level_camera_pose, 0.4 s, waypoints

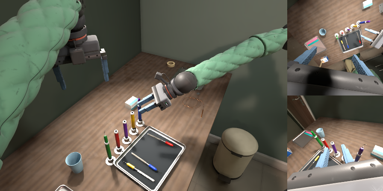R -19 539 580, -85 50 -12, -14 0 99, 38. L -174 305 443, 0 100 0, 95 0 31, 110. Camera 731, -1 63 77, 100 2 0
R495635395415550488486500599038 L456576361500600500595500531110

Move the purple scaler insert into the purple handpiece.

R506634413414550487486500599038
